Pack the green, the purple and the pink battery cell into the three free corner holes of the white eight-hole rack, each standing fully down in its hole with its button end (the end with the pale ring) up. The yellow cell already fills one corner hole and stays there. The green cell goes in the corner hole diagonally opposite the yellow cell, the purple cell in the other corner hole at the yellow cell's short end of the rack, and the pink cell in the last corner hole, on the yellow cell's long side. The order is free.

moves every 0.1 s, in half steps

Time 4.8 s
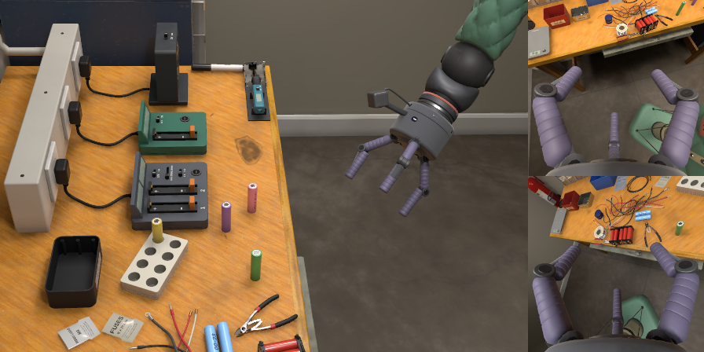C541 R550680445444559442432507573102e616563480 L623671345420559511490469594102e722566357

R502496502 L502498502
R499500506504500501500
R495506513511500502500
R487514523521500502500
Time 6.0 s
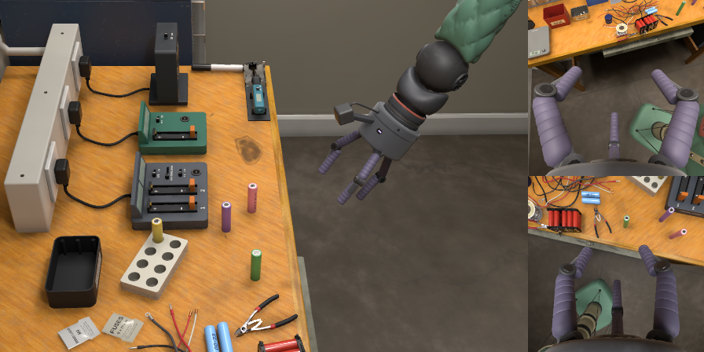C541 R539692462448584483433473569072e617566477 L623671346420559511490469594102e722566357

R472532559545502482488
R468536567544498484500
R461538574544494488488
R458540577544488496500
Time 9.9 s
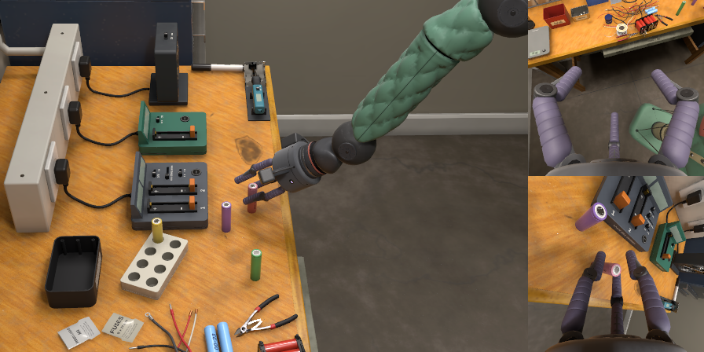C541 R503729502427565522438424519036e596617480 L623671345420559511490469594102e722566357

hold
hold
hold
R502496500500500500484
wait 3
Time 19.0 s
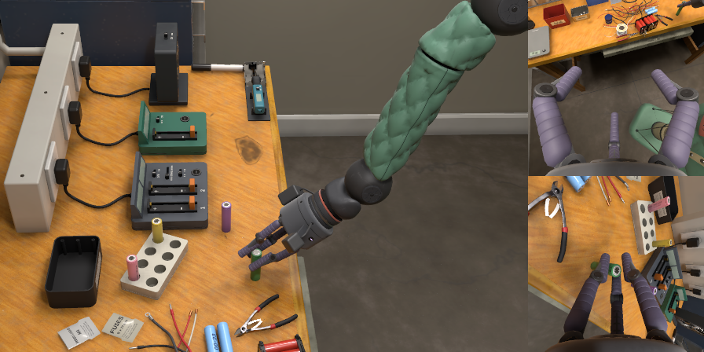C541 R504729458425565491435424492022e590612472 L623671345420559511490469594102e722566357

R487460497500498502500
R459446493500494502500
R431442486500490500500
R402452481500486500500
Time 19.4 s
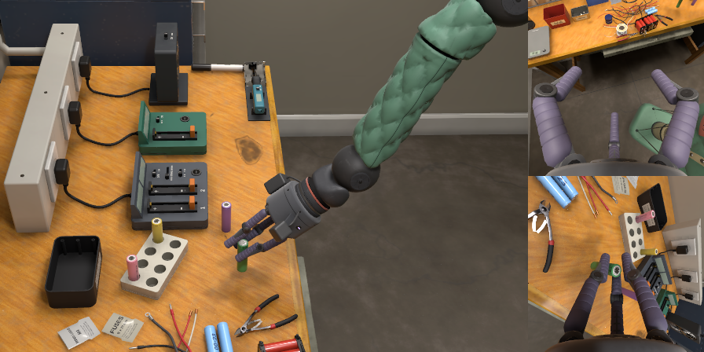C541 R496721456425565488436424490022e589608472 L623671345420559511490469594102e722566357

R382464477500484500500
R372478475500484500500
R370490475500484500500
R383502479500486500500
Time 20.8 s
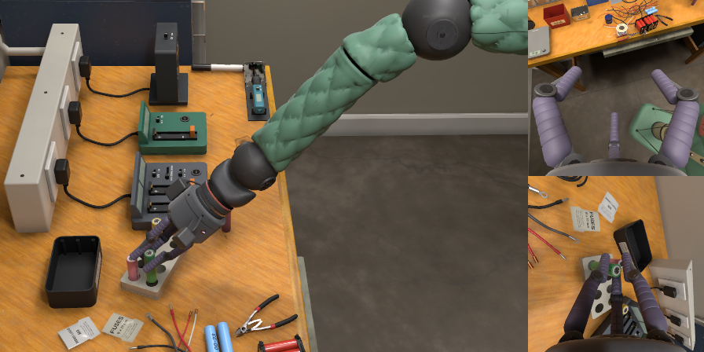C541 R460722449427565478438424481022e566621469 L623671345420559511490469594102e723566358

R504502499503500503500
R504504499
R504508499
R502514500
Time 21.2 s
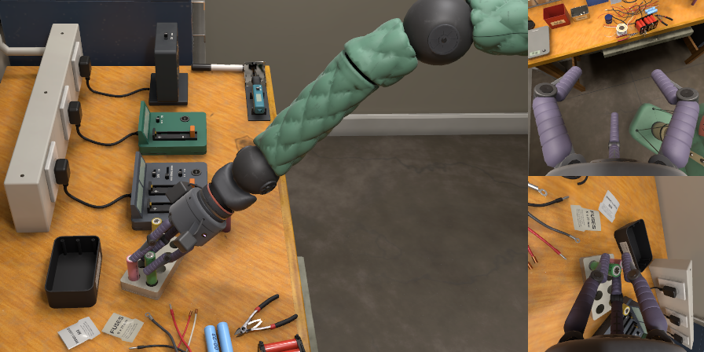C541 R460723449426564479439423480022e567622469 L623671345420559511490469594102e723566358

R504522499
R502522502
R502520502
hold
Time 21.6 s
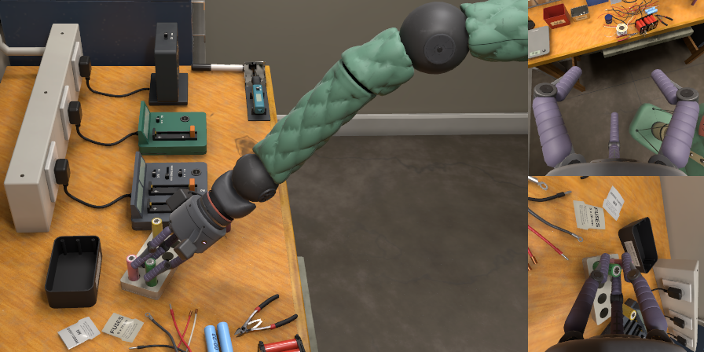C541 R460728449427564479439424480022e566626468 L623671345420559511490469594102e723566358

hold
hold
R504498499500500500509
hold
hold
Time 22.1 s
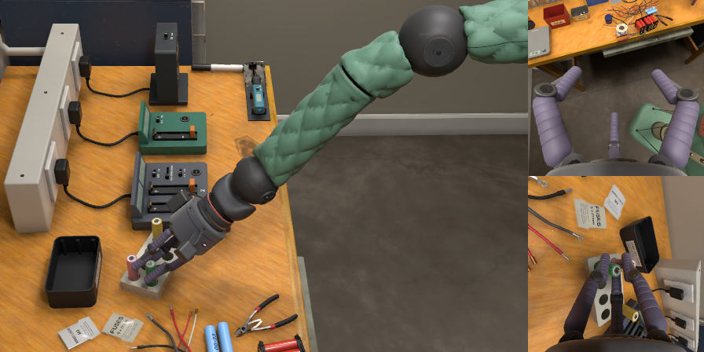C541 R460729449426564479439423480022e566627468 L623671345420559511490469594102e723566358

hold
hold
hold
R504492501
R511482504
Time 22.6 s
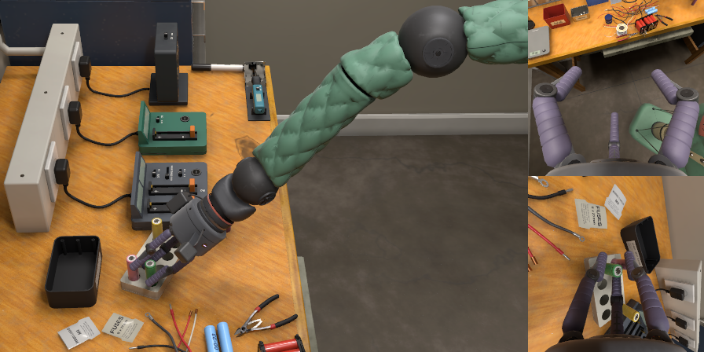C541 R460729449427564479439424480031e566627468 L623671345420559511490469594102e723566358

R520470506500502500513
R536450515500506500500
R550440524498514500500
R568440549498520500500e570452509
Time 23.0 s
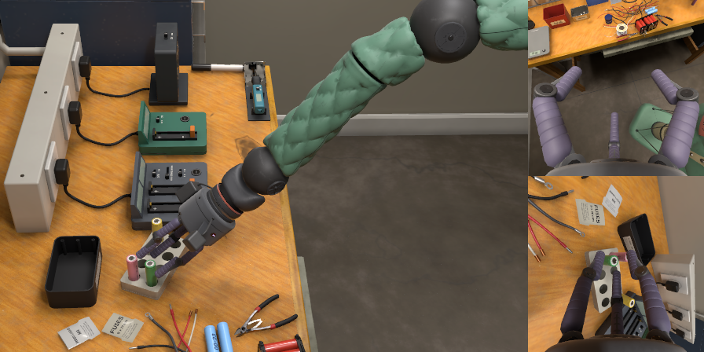C541 R465722451426564481438423483043e571620469 L623671345420559511490469594102e723566358

R581454570500524500500
R588472593500526498500
R590488603500528498500
R589500607500528498500
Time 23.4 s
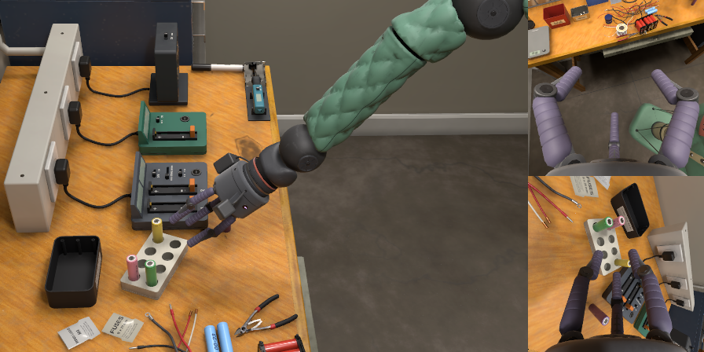C541 R479717465424564492436423492044e584613473 L623671345420559511490469594102e722566357

R587506606500528500500
R581508597500524500500
R572508585500520500500
R557508563
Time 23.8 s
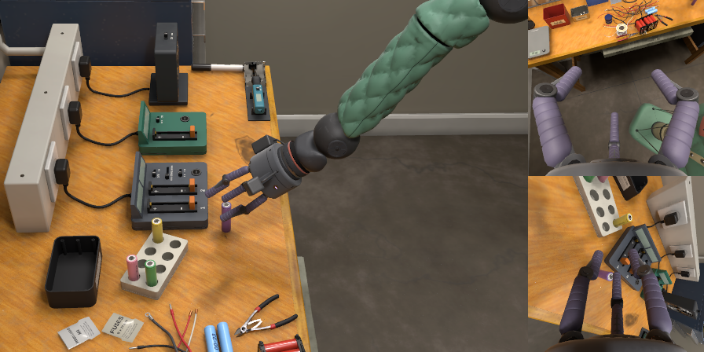C541 R492718482424564503436423502044e592609477 L623671346420559511490469594102e722566357

R542508544
R526504525500502500500
hold
hold
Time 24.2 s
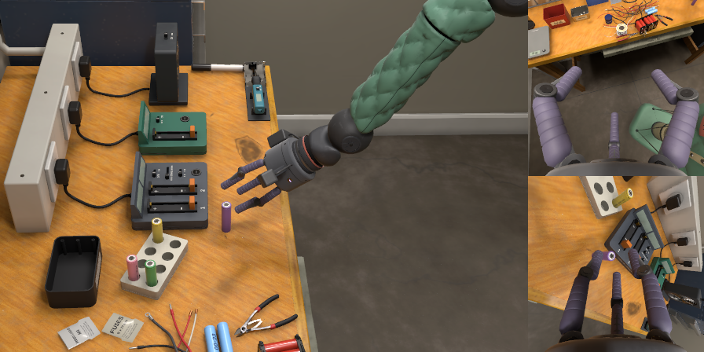C541 R498720487424565505436424504044e594608480 L623671346420559511490469594102e722566357

hold
R492508502
R482522502500500500492
R474534502
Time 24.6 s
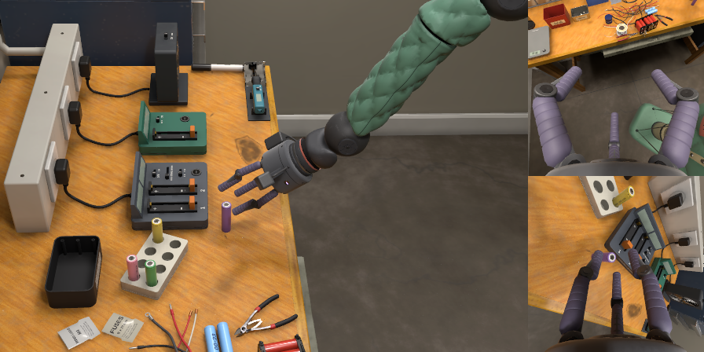C541 R496723488424565505435424504044e593610480 L623671345420559511490469594102e722566357

R472534502
R476526501
R484518501
hold
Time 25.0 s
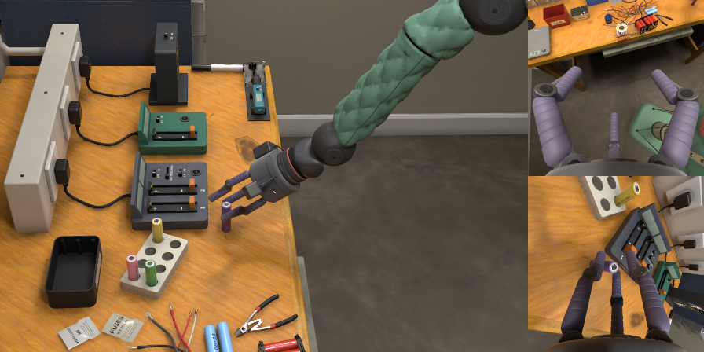C541 R491728488424565505435424504036e588616480 L623671345420559511490469594102e722566357

R500502500
hold
hold
R502496502500500500484
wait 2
R504496499
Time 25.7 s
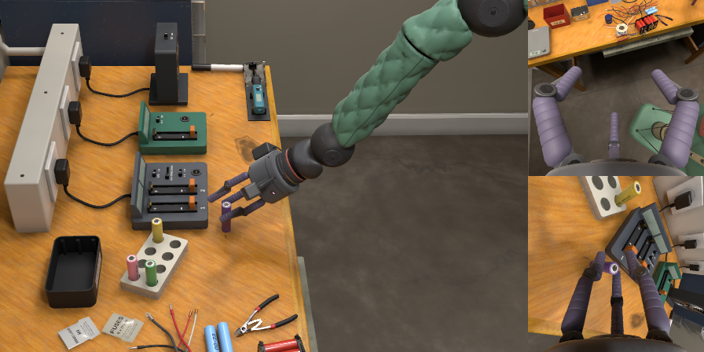C541 R491728488424565505435424504034e588617480 L623671345420559511490469594102e722566357

hold
hold
R502494500
R500480498
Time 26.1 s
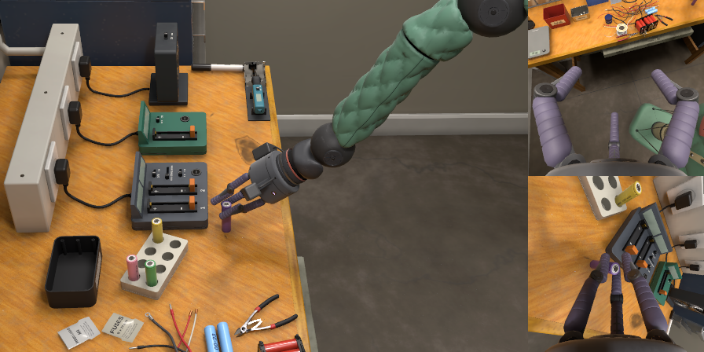C541 R491728488424565505435424504022e588617480 L623671345420559511490469594102e722566357

R495462495500496500500
R476444483500490500500
R456438469500482500500
R432448451500476500500
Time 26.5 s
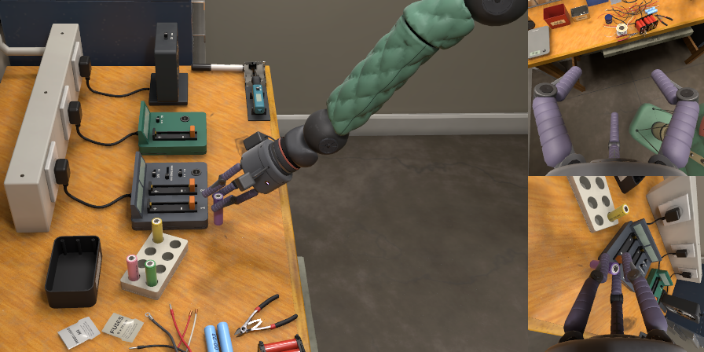C541 R486720484424565500435424499022e588612480 L623671345420559511490469594102e722566357

R417466440500474500500
R417486440500474500500
R427504446500478500500
R448514460
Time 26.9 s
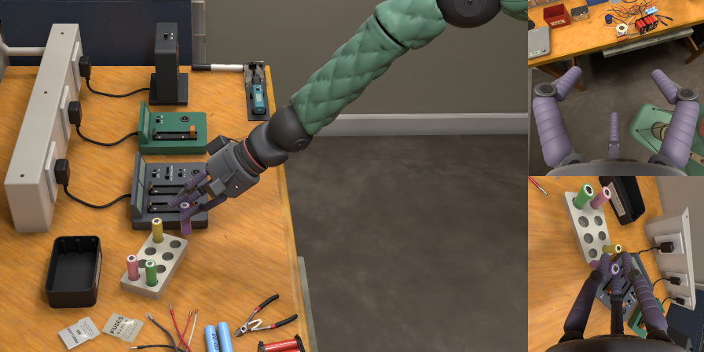C541 R472718474425565489435424490022e578613479 L623671345420559511490469594102e722566357

R468516474498492500500
R485510487
hold
R502498498500500502500
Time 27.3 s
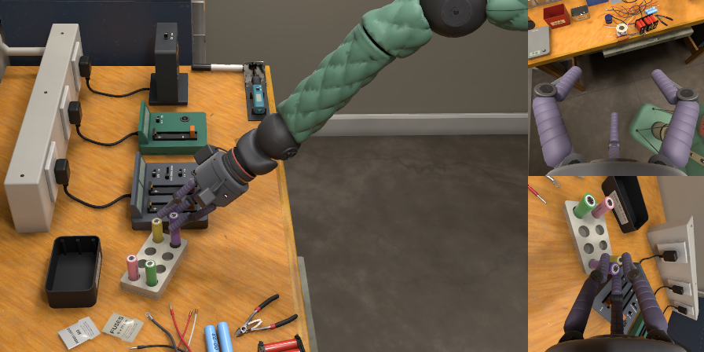C541 R469721472425565487436424489022e574616478 L623671345420559511490469594102e722566357

hold
hold
hold
R502498500502500502500
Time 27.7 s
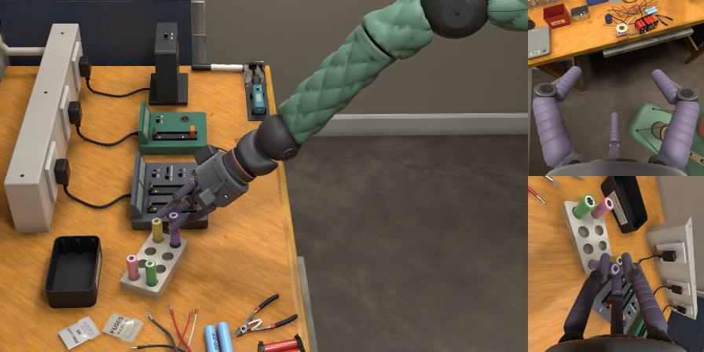C541 R468721472425565487436424489022e574617478 L623671345420559511490469594102e722566357

R504500499505500505500
R504504499
R504508499505500503500
R502516500
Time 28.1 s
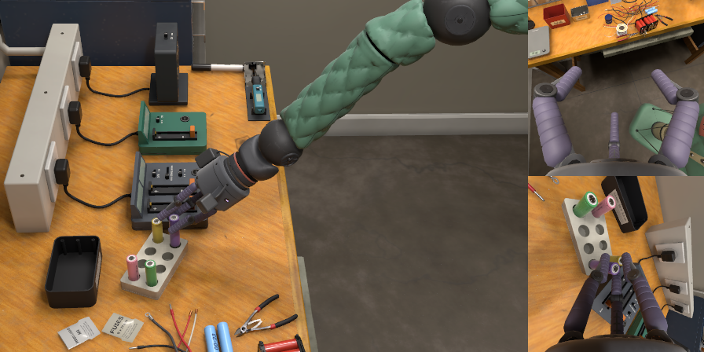C541 R468722472424564489438423487022e575619477 L623671345420559511490469594102e722566357

R502522500
R504524499
R504520501
R504512501
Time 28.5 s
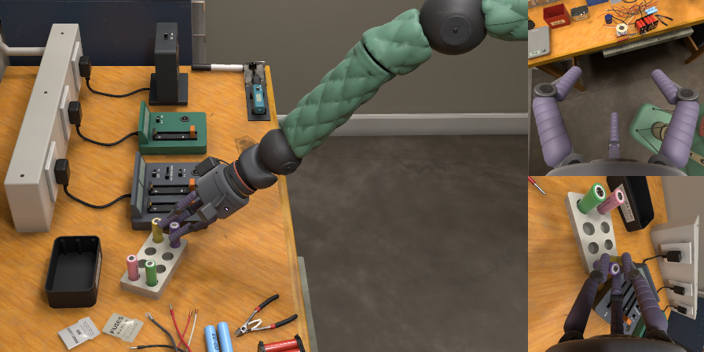C541 R469727472424564489438423486022e574623477 L623671346420559511490469594102e722566357

Re502514498
R502498500
hold
hold
R502498500500500500509
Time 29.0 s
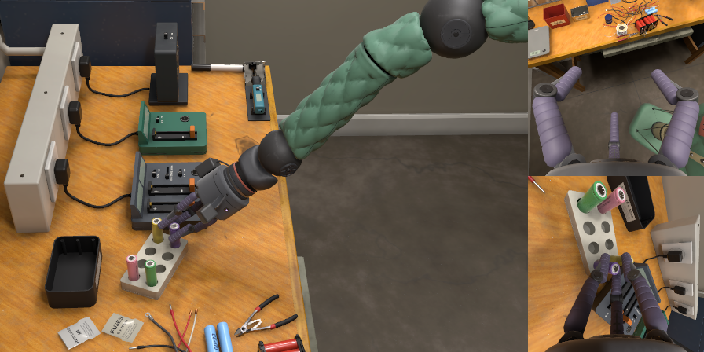C541 R468727472424564489438423486022e575624477 L623671345420559511490469594102e722566357

hold
hold
hold
hold
hold
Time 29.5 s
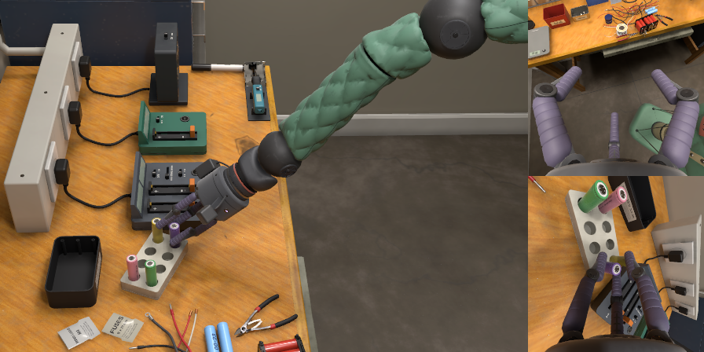C541 R468728472424564489438423486031e575624477 L623671345420559511490469594102e722566357

R504492501
R513484501
R521472504
R536454506
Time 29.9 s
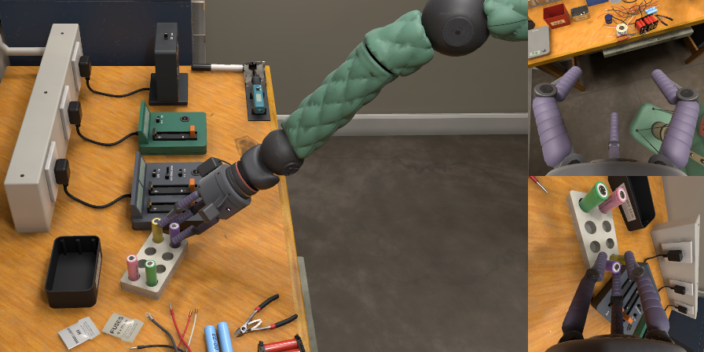C541 R470726472424564489438423486031e576622477 L623671345420559511490469594102e722566357

R551440507500500500540
R572428509500500500540
R585422512500500500540
R587424514500500500540
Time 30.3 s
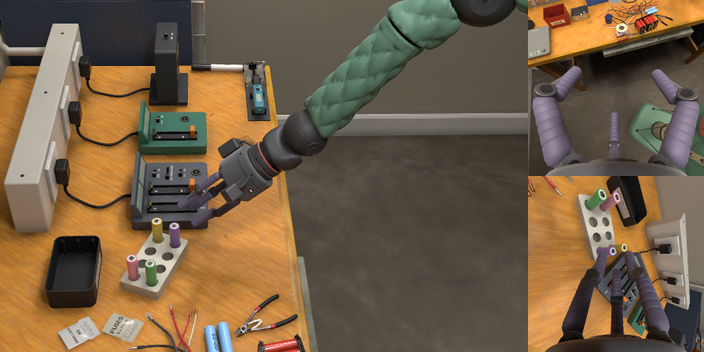C541 R480715473424564489438423487032e584610478 L623671345420559511490469594102e722566357

R580434511500500500540
R563448509500500498540
R548462506498500498540
R528476504
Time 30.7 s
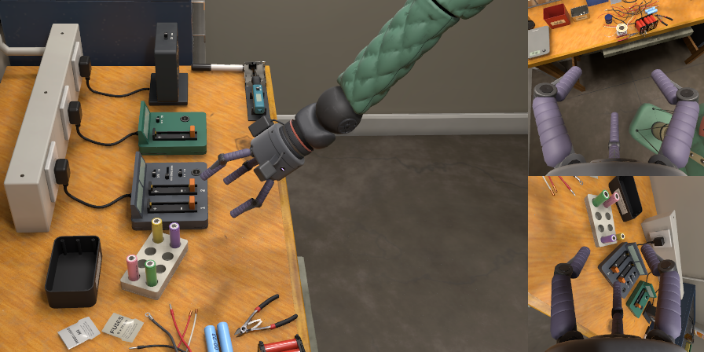C541 R492706475424564489437423487089e593598479 L623671345420559511490469594102e722566357

R515488503
hold
hold
hold
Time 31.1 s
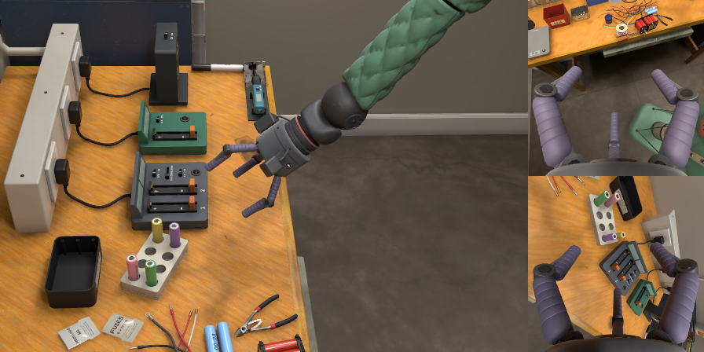C541 R493705475424564489437423487102e594597479 L623671346420559511490469594102e722566357

hold
hold
hold
hold
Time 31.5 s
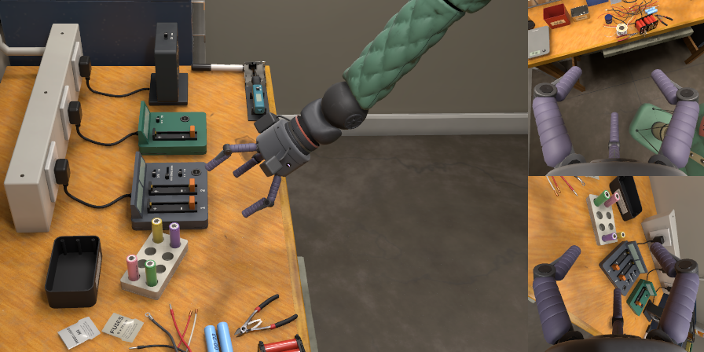C541 R493705475424564489437423487102e594597479 L623671345420559511490469594102e722566357

hold
hold
hold
hold
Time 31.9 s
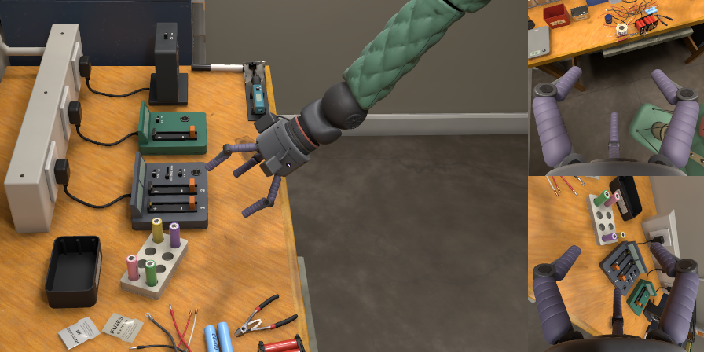C541 R493705475424564489437423487102e594597479 L623671345420559511490469594102e722566357

done
